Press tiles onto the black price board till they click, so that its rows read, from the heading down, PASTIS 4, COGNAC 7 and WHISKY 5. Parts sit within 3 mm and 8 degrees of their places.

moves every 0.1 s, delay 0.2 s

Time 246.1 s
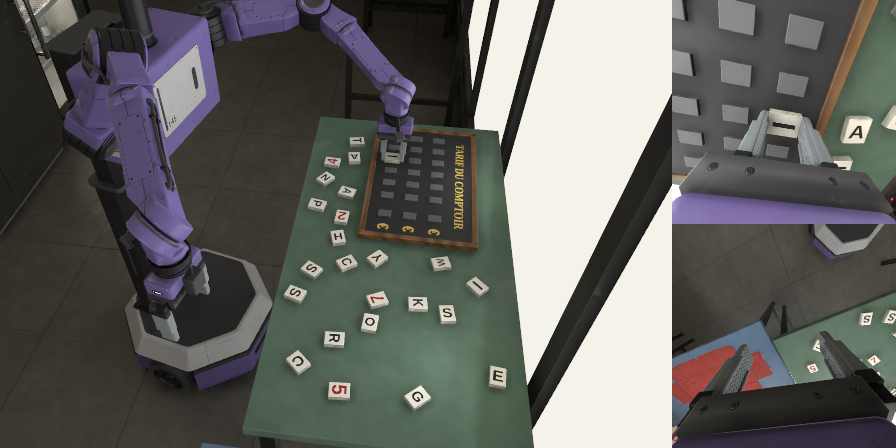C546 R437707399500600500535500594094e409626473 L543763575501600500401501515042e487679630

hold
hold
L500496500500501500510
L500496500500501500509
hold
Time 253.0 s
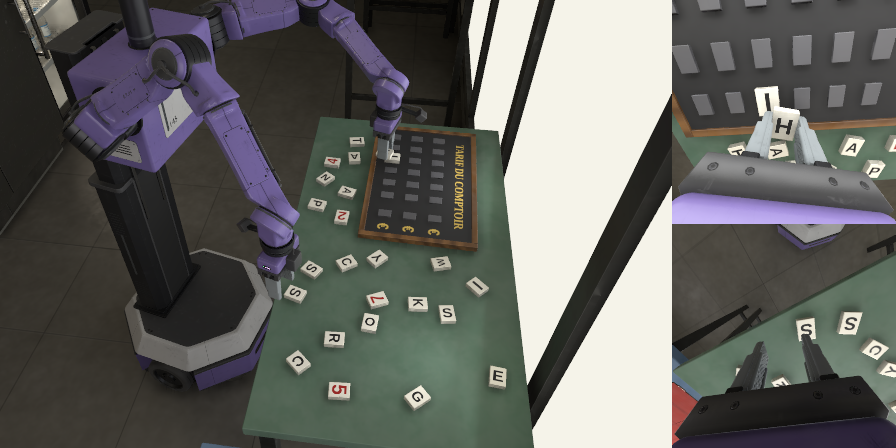C546 R473750447499600500541500591048e429638491 L538755573500600500463500407032e486677633

R509519513e509512501 L512512527501489500500
R505512507 L507509515501493500500
R502506503 L504504507
L501501502
hold
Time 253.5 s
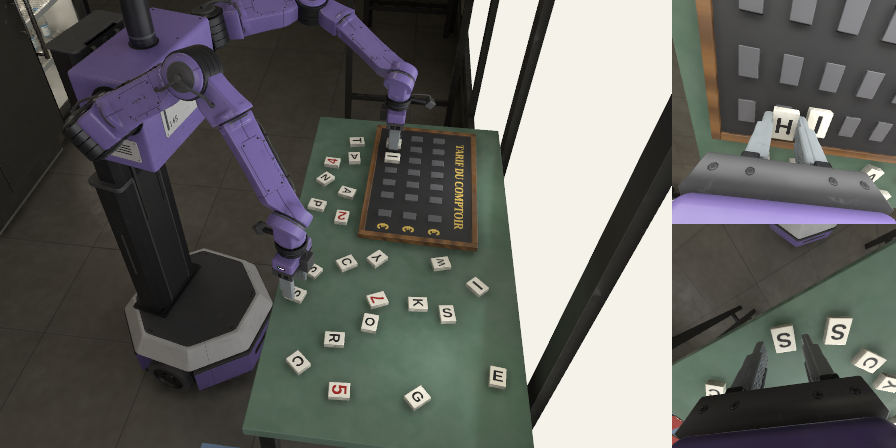C546 R479760455500600500542500591048e434644491 L545760587500600500484500401032e484679640

hold
L500503500
L500506499
L500508500
L500508500
L500508500
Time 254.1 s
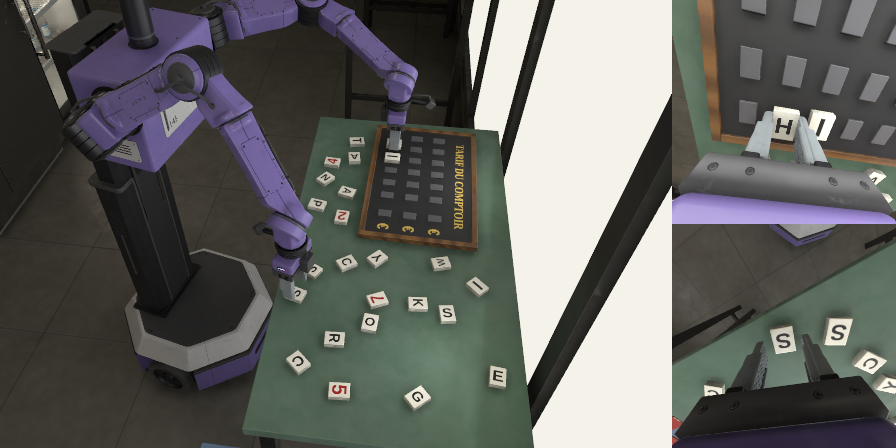C546 R479760455500600500542500591048e434644491 L545761587500600500484500401032e484680639

L500509499
L500512500
L499516500
L499517500
hold
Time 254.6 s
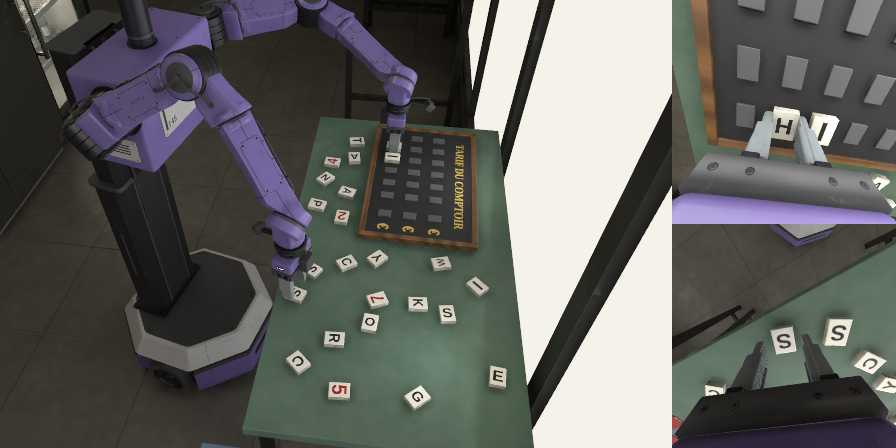C546 R478760455500600500542500591048e434644491 L545763587501600500484500401032e485681639

hold
hold
R503509500 L499507500
R503517500 L499500500
R502519500 L499497500
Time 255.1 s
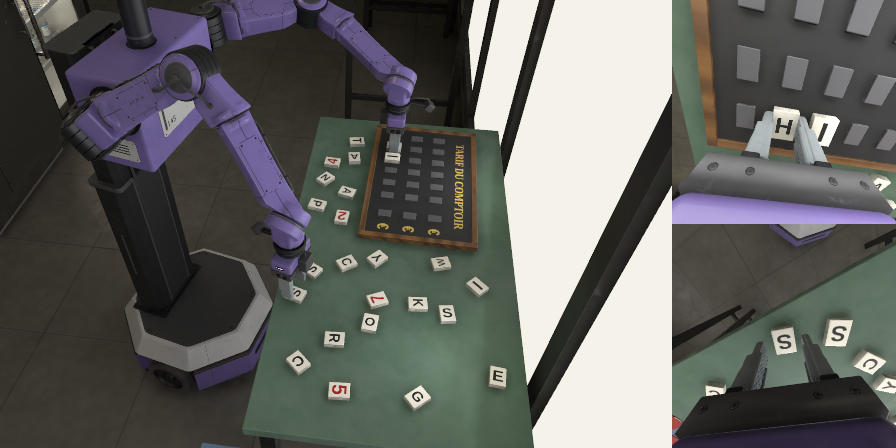C546 R478760455501600500542500591048e434644491 L545763587501600500484500401032e485681638

R500514499
R499507499499500500500
hold
R500500500
hold
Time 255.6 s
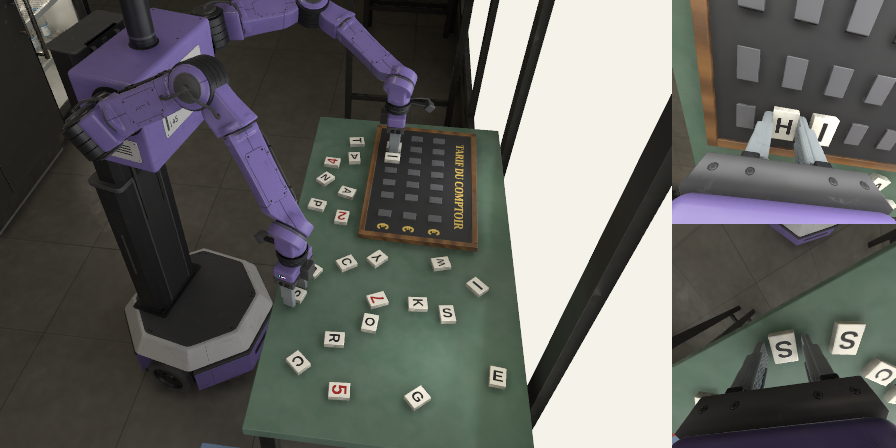C546 R479767454500600500542500591048e436648490 L545763587500600500484500401032e485681639

hold
R499500500500500500460 L499497500500500500510
R499500500500500500460 L499497500500500500509
R499500500500500500464
hold
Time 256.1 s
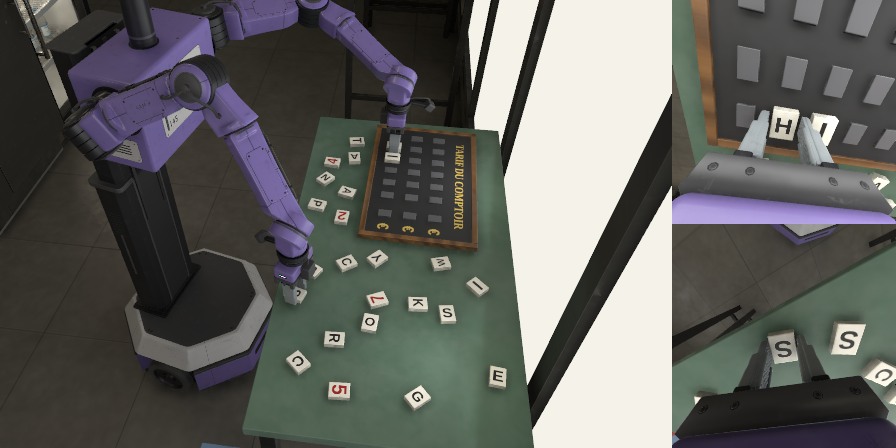C546 R479767455500600499542501591032e437648490 L545763587501600500484500401042e484681639

R500499500 L500499500
R500492500 L500492500
R500484500 L500485500
R500478500 L499483500
R500478500e489484497 L499487500
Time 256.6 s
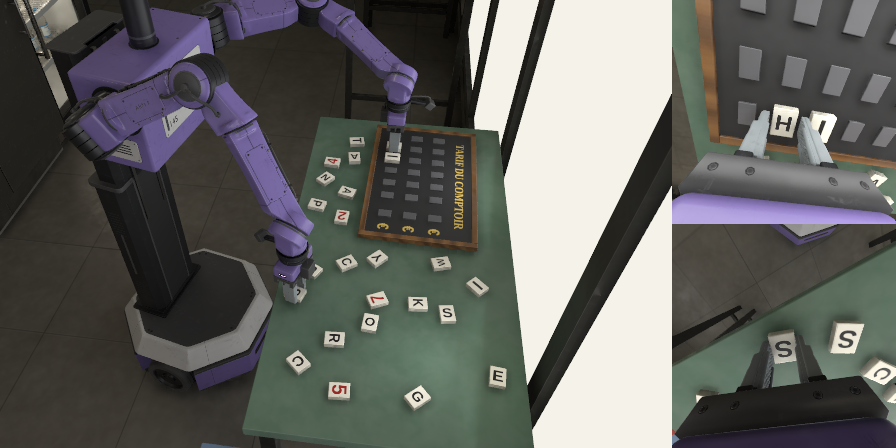C546 R479765455500600499542501591032e436647490 L545761587500600500485500401041e484680640

R500480500e490486496 L500490500
R500483500e492489498 L500493500
R500489500e495493502 L500495500
Re498497501
L500499500
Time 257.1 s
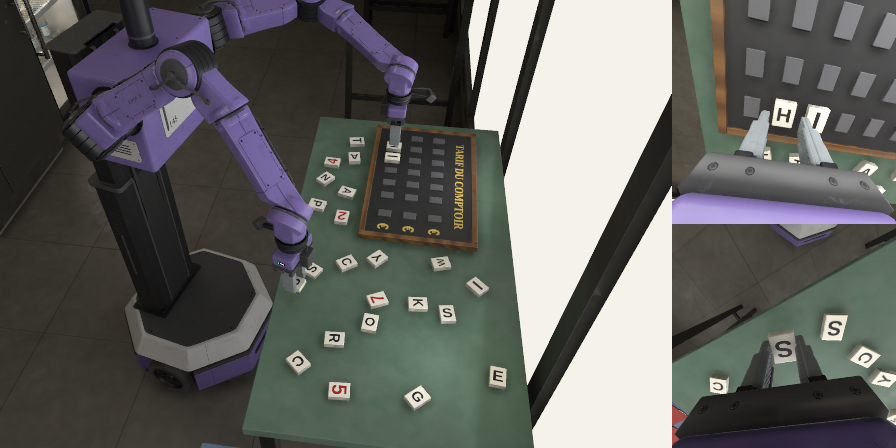C546 R479756455500600499542501591032e432641490 L545755587500600500484500401041e484677641

R500500500
hold
B501500501
B507500509
B519500523
R502501501 L502502501 B533501540
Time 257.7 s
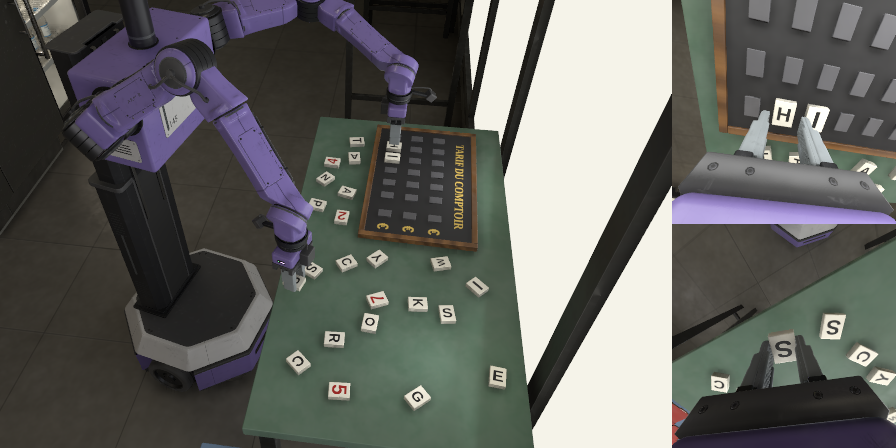C546 R479755455500600499542501591032e432640491 L545755587500600500485500401041e484677641

R505502501 L504504502 B545502554
B553503563
R503501502 B557503567
B558504568
B554503564
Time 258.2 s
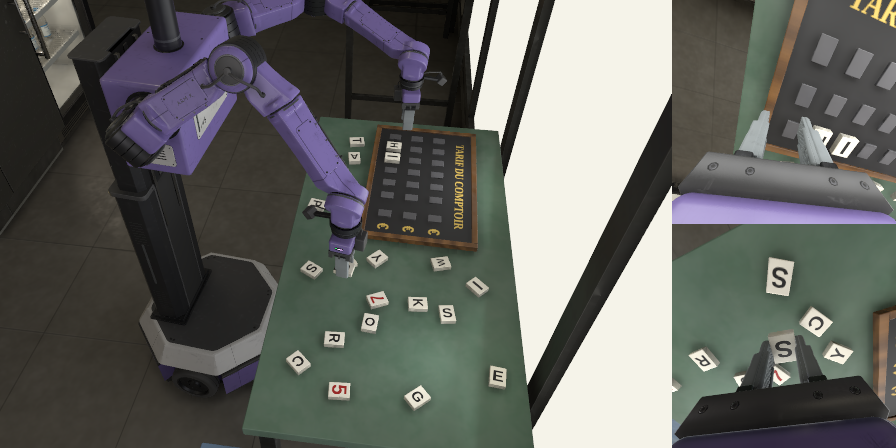C546 R513755467500600500527500596032e460640495 L557755608500600501500501400041e488677651

B547503555
B537502543
R498498499 B525501529
R497498498 B511501511
R496498496 L497497497
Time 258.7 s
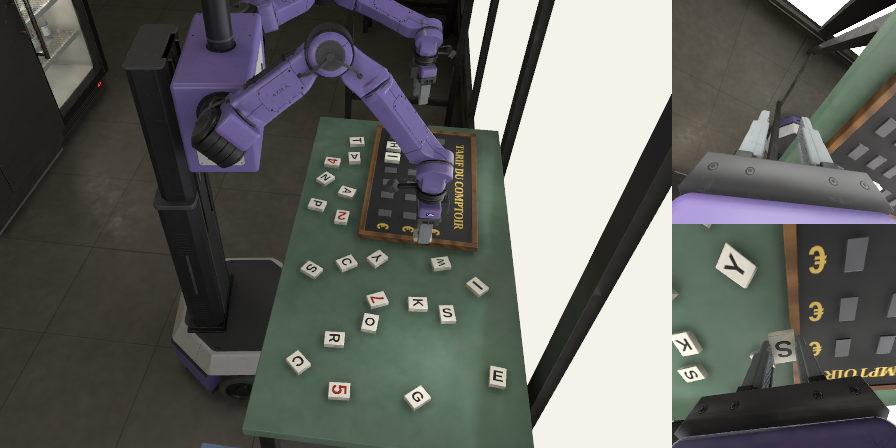C546 R558755493499600499505501600032e500641508 L569756641500600500523500403041e492677667

hold
L499498498
hold
hold
R500500501
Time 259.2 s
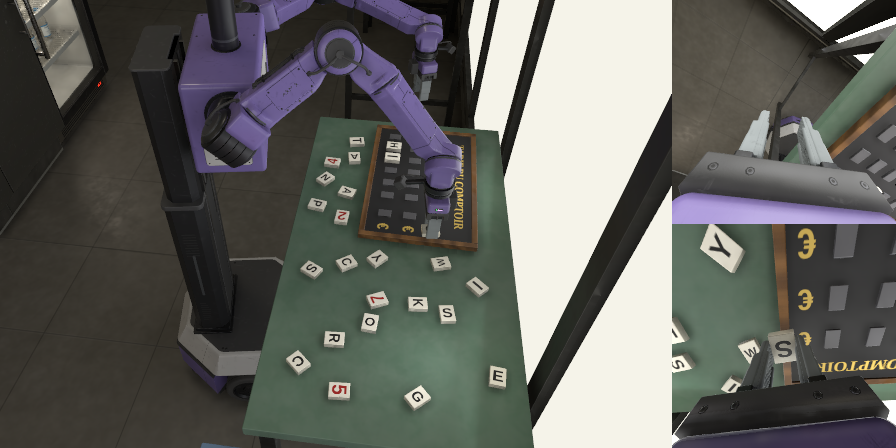C546 R560755494500600500503500600032e503640509 L569755643501600501524500403041e493677668

hold
hold
hold
hold
R502500509500501500500 B500500500
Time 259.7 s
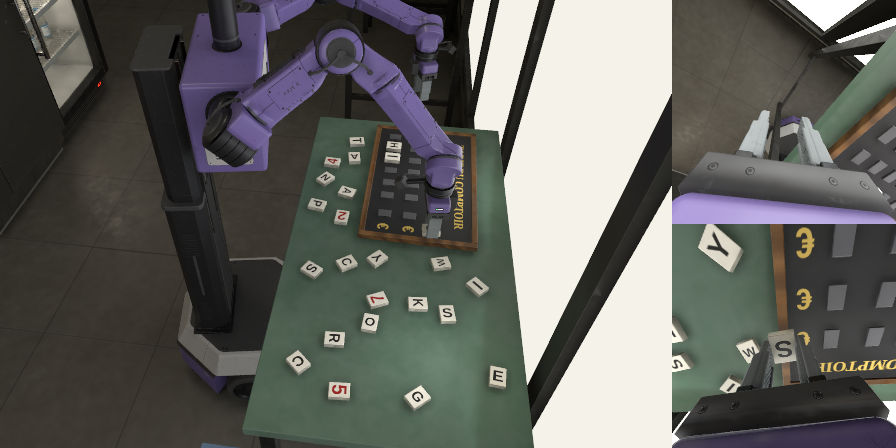C546 R561755495500600499503501600032e503640510 L569755643500600500524500403041e493677668

R504500519501502500500e500502504
R507500532501503500500e500502505
R509500542501504500500e501504505
R511501551500505500500e502506508
R512502556500506500500e505510508
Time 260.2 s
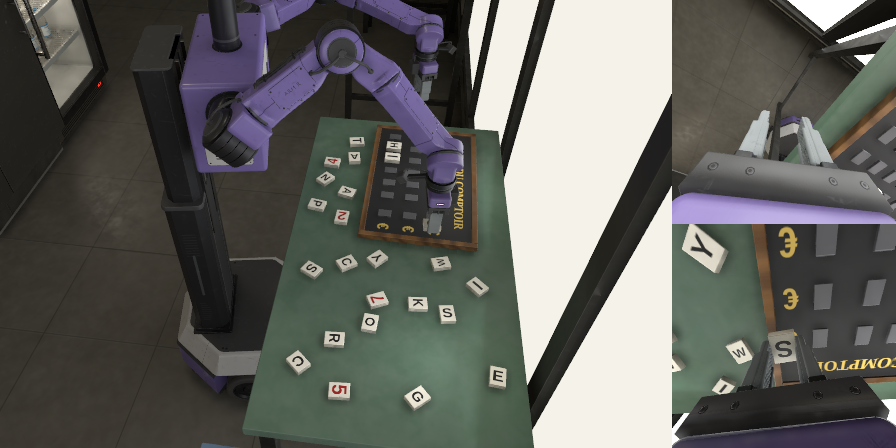C546 R562755501500600500505500600032e503641511 L569755643500600500524500403041e493677668

R512506553500505500500e508514507
R510510545501505500500e509516505
R508512533501504499500e509515502
R505510522e508512499
R503506511e505507498
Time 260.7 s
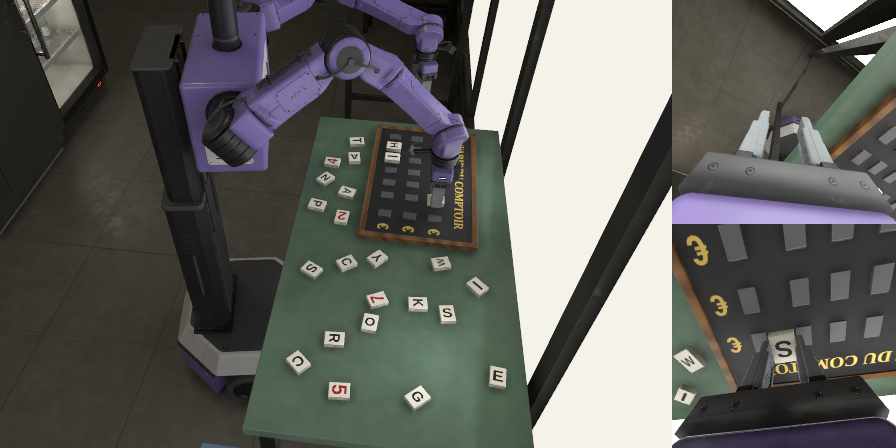C546 R568757525499600500513500599032e506646515 L569755643500600500524500403041e493677668

R501502504500501500500e502503499
R500500501
hold
hold
R500503499
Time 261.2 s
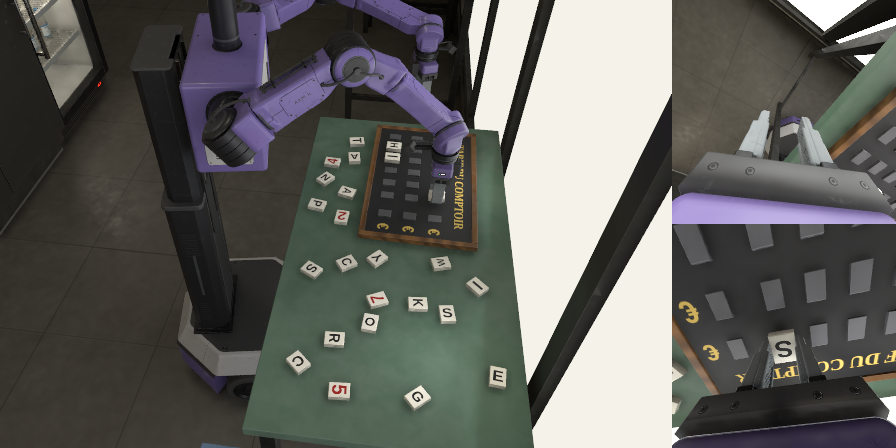C546 R569760531500600500516500599032e508650515 L569755643500600500524500403041e493677668

R500506499499499500500
R500508499
R500508500
R500508500
R500509500e504506496
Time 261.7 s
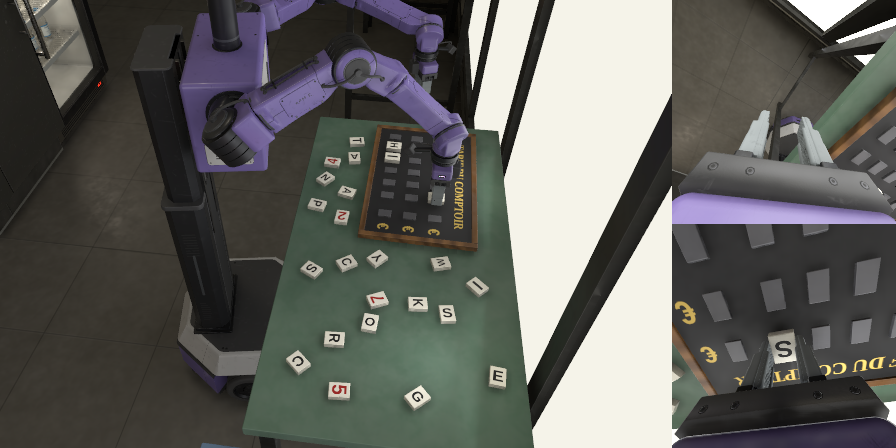C546 R569762531500600499515501599032e509651515 L569755643500600500524500403041e493677668

R500513499e506508494
R500517499e506510494
hold
R500517499
hold
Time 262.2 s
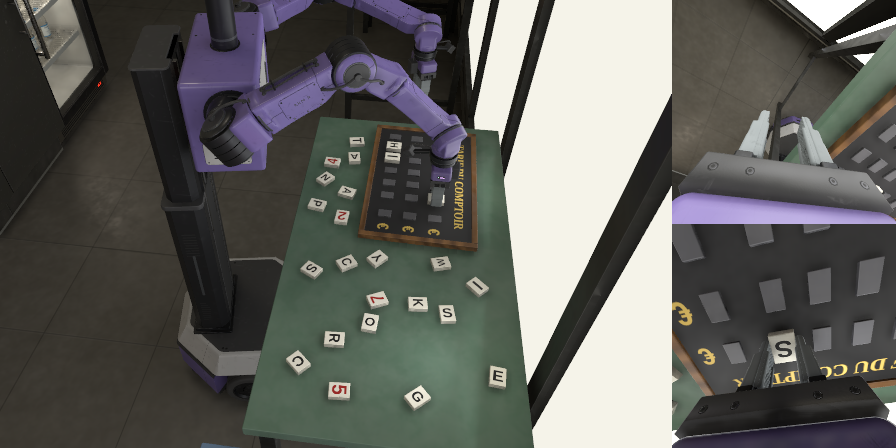C546 R569763531501600499515501599032e510652513 L569754643501600500524500403041e493677668

hold
R500508499
R500500499
R499498500
R500497500
hold
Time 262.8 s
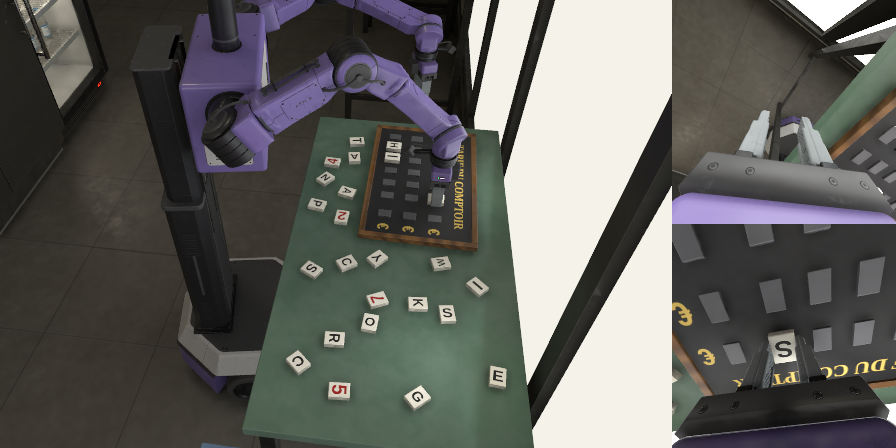C546 R569763531501600499515501599032e510652513 L569755643500600500524500403041e492677668

hold
hold
hold
R500497500500500501510
R500497500500500501509
hold
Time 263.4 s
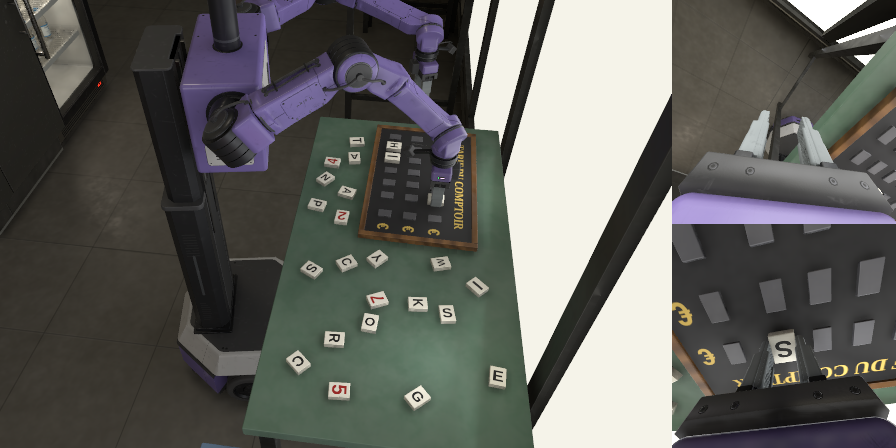C546 R569763531501600499515501599032e509651513 L570755643500600500524500403041e492677668

hold
R499496499
R499488500501500500500
R497484496501498500500
R493486489500495500500
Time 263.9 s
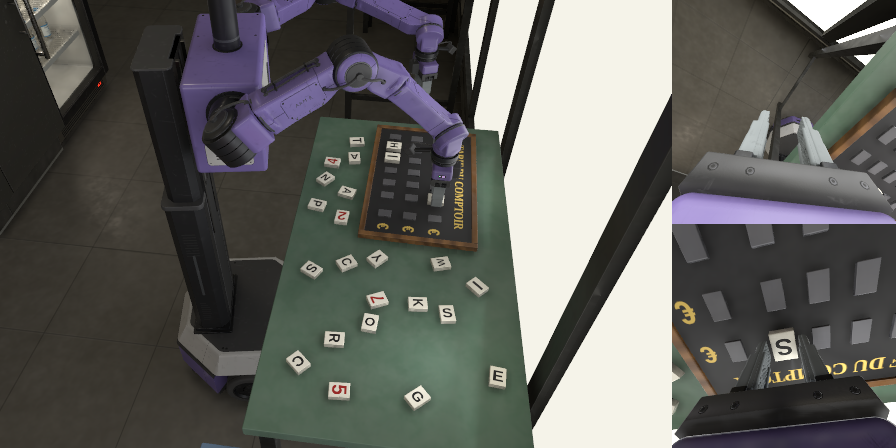C546 R569761531500600499515501599041e509651513 L570755643500600500524500403041e492677668

R489490477500490500500
R484492466500485500500
R479494456500481500507
R475496449500478500500
R473498446500476500500
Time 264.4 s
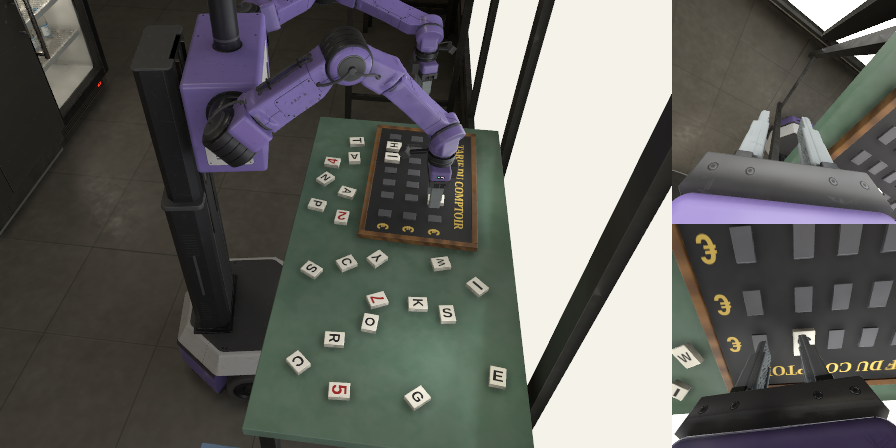C546 R564756522500600500501500600041e506643507 L570755643500600500524500403041e492677668

R473500445500475500500
R473500444499475501500
R473500444499475501500
R473500444499476500500
R473500444500476500500
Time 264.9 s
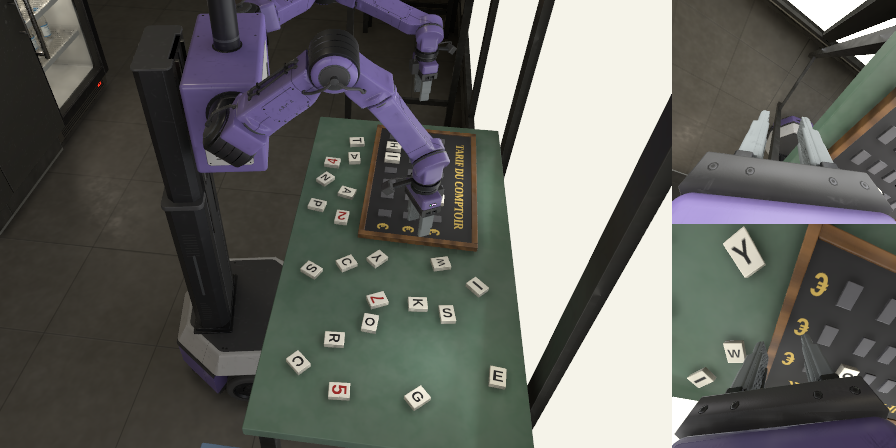C546 R552755496500600500462500592048e500635487 L569755643500600500524500403041e493677668

R473500444500476500500
R473500444499475501500
R473500444499475500500
R473500443499475500500
R473500443499476500500
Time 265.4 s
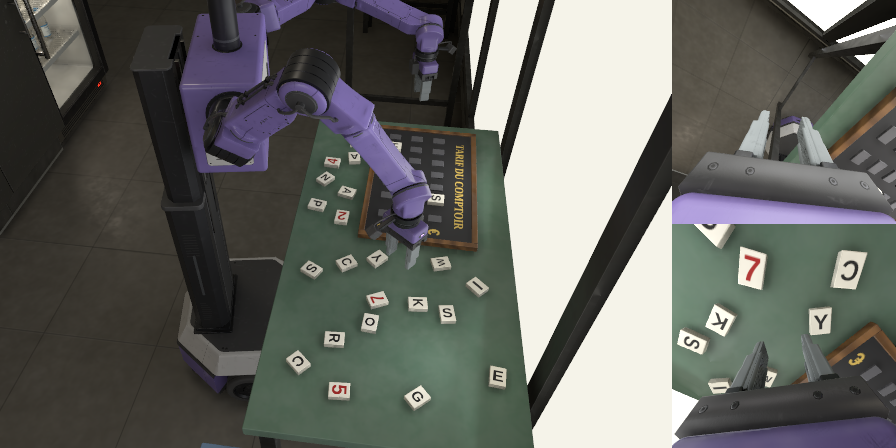C546 R539755470500600501428500570048e490633466 L569755643500600500524500403041e493677668

R473501443499476500500
R474504447499477501500
R477509453499479501500e479510477
R482512462499483501500e492506489
R488512472499487500500e500503497
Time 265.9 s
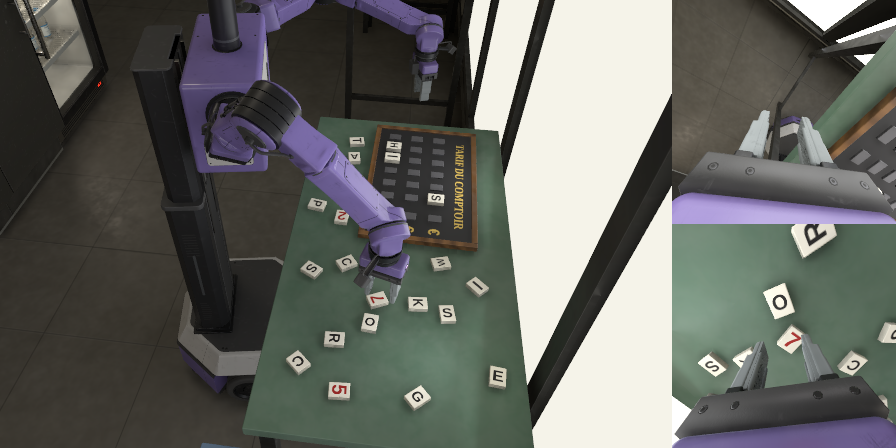C546 R526756444500600501407500536048e473636446 L569755643500600500524500403041e493677668

R493508483499492500500e503502500
R497504492
hold
hold
hold
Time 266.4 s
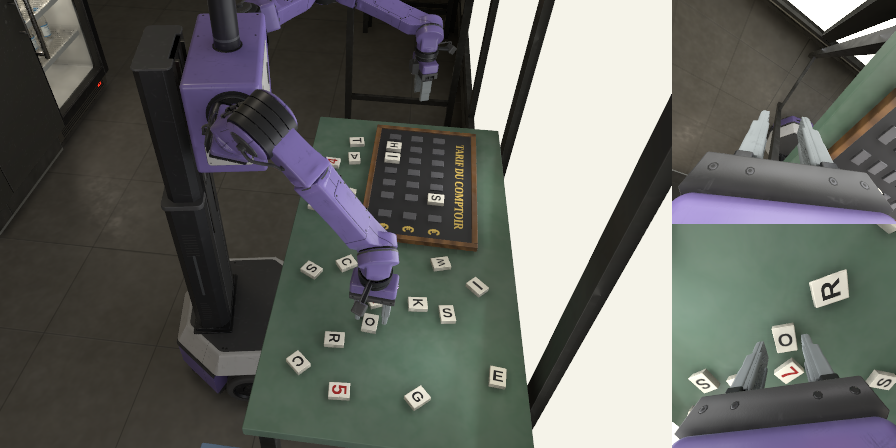C546 R521760434500600500402500521048e471638443 L569755643500600500524500403041e493677668

R499508499
R499516499
R499518499
R500514500
R500508500
hold
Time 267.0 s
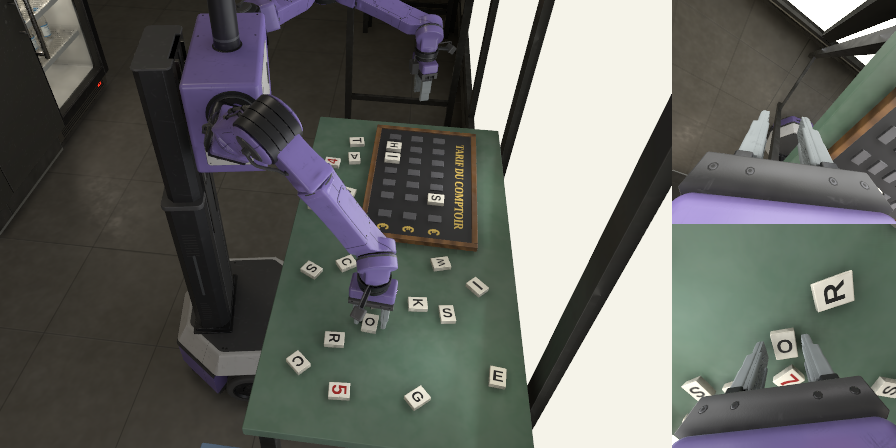C546 R521765434500600500402500521048e474641442 L569755643500600500524500403041e492677668

hold
hold
R500500500500500500460
R500500500500500500460
R500500500500500500461
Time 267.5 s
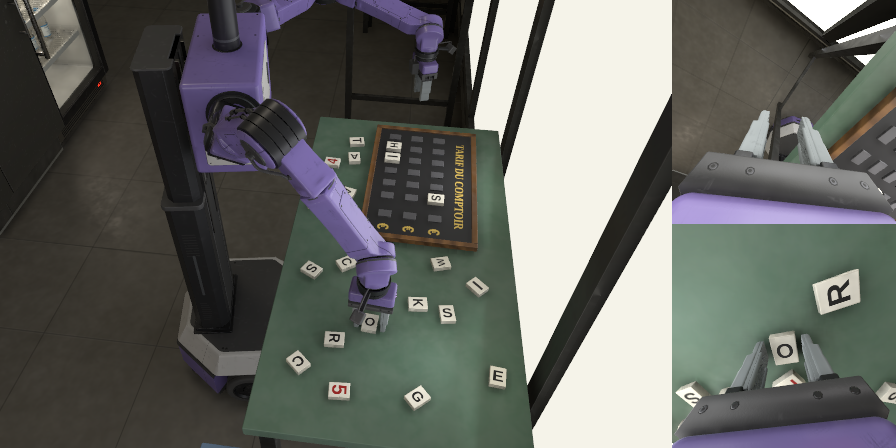C546 R521767434500600500402500521048e475642442 L569755643500600500524500403041e493677668

hold
R500495500
R500487500
R501482504500499500500
R502481511500496500500
R505482521500492500500
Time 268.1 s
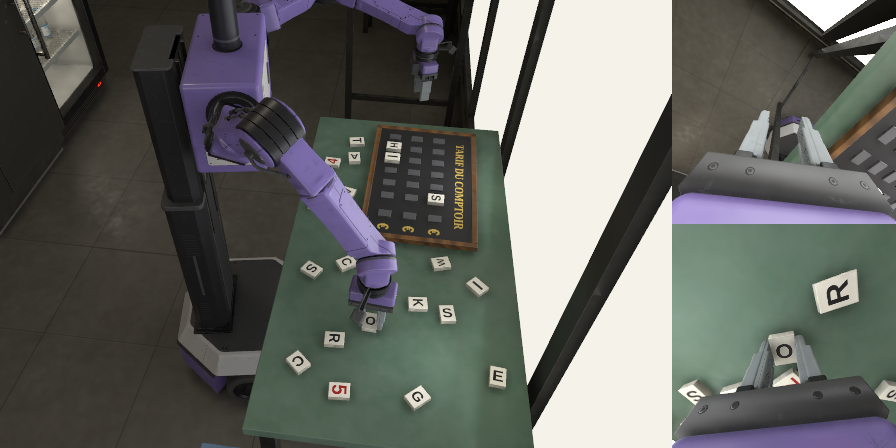C546 R521765434500600500402500522032e474641442 L570755643500600500524500403041e493677668

R509480532500488500500
R512483544500486500500
R514489553500483500500
R514496559500482500500
R515499561501481500500
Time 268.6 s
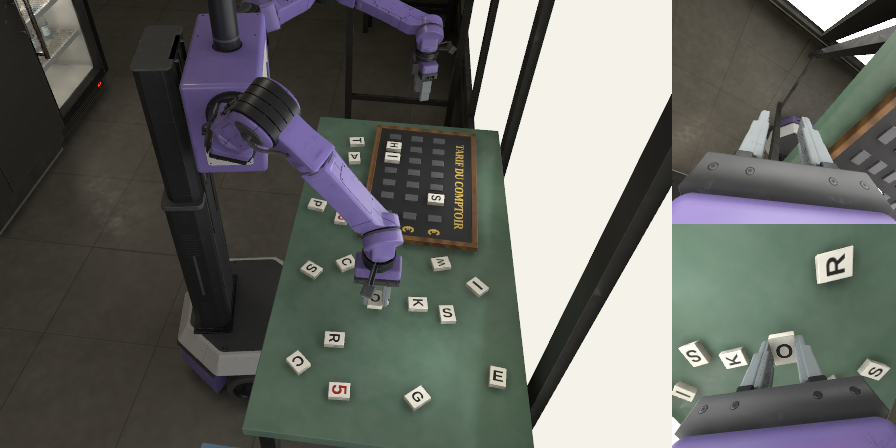C546 R524756445500600500400500508032e473634448 L569755643500600500524500403041e493677668

R516500562501482500500
R516500561501481500500
R516500561501481500500
R516500562501481500500e525505523
R516500562501482499500e524506524
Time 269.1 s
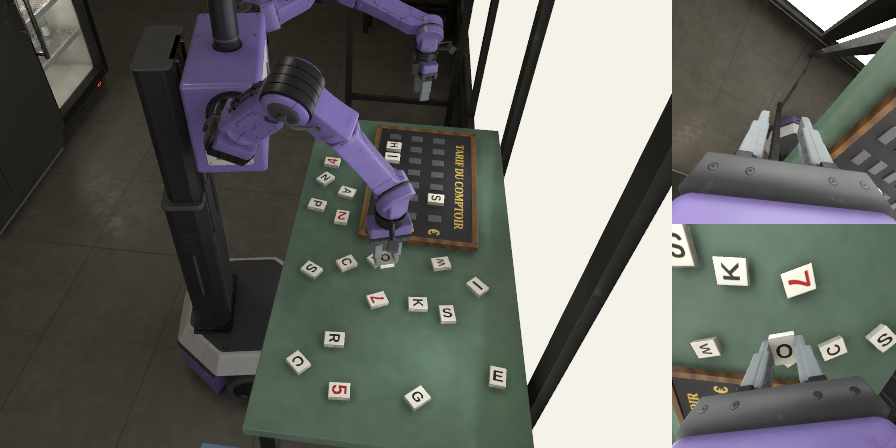C546 R532755474500600499403499478032e484632459 L569755643500600501524500403041e493677668

R516500561501482499500
R516500561501482499500
R517500562501481500500
R517500562501481500500
R517500561501481500500
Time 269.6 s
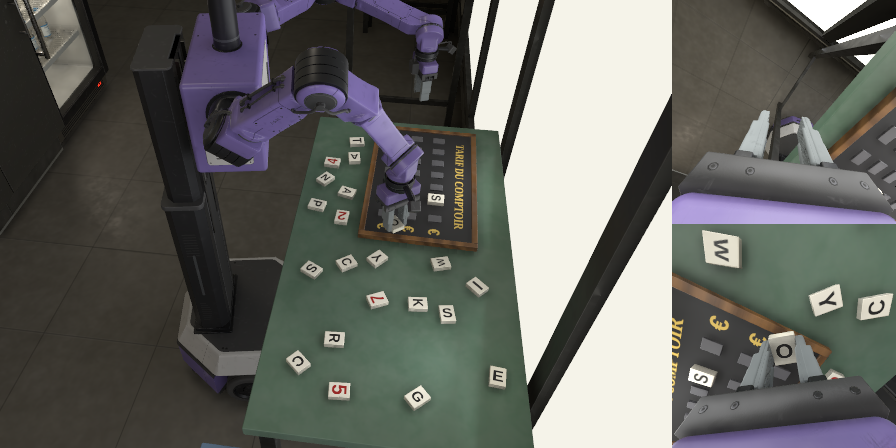C546 R539755502500600499414500449032e496635472 L569755643500600500524500403041e493677668

R517499561501482499500
R517499561501482499500
R517499562501481499500
R517500562500481500500
R517500561500481500500
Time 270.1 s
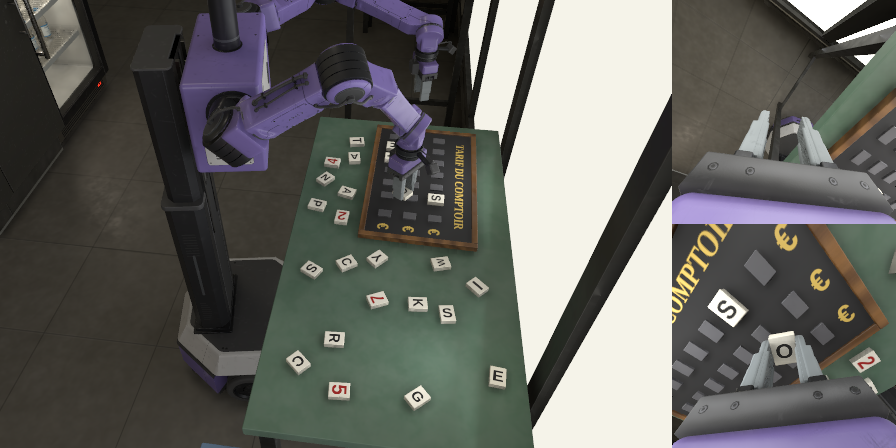C546 R547755532500600500433500426032e506642487 L569755643500600500524500403041e493677668

R517500561501482500500
R517500561501482499500
R517500561501482499500
R516503557501482499500
R515508551501484499500
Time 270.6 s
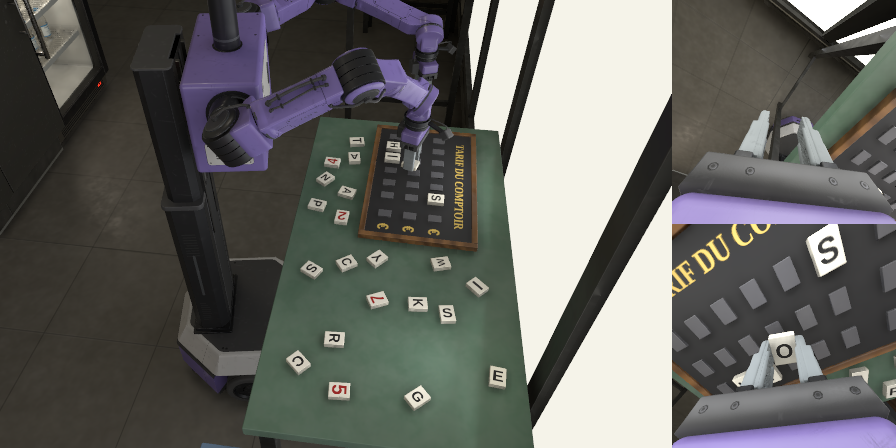C546 R555755561499600499459499409032e513654505 L570755643500600500524500403041e493677668

R512512540501487499500
R509512528500491499500
R506509516500494499500
hold
hold
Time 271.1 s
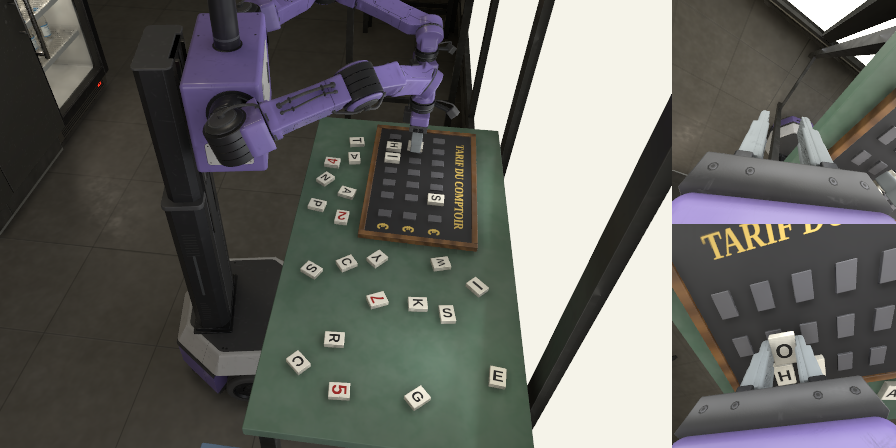C546 R560759583499600500482500402032e513671522 L570755643500600500524500403041e493677668

hold
hold
hold
hold
R500503500
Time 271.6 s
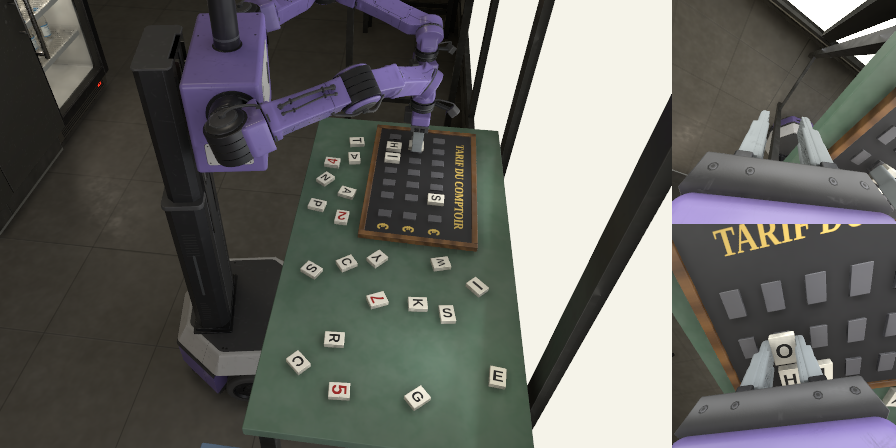C546 R561760585500600500485500401032e513673524 L569755643500600500524500403041e493677668

R501506501
R500508501
R500508500
R500509500
R500509500
R500512500
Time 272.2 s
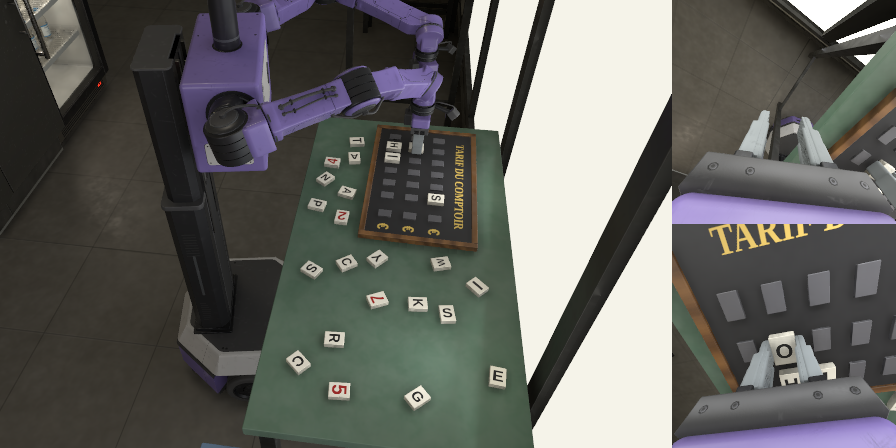C546 R561763585500600500484500401032e513675525 L569755643500600500524500403041e493677668

R499516500
R499517500
hold
hold
R500507500
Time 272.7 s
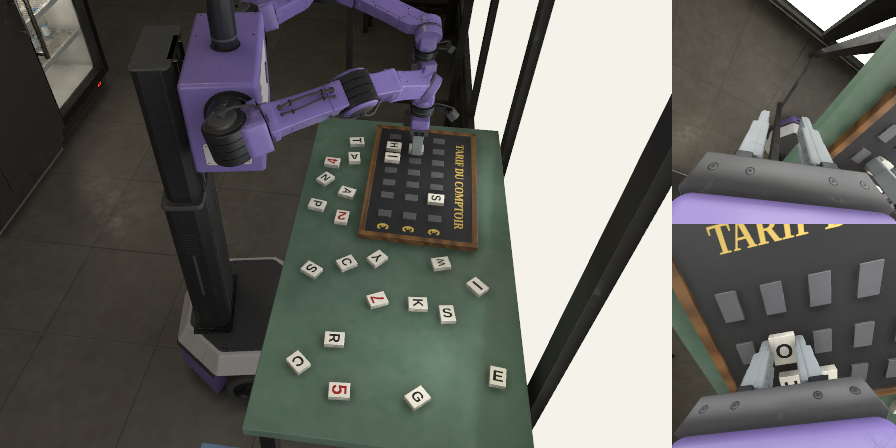C546 R561763585501600500484500401032e513676525 L569754643501600500524500403041e493677668

R500500500
R500498500
R500497500
hold
hold
hold
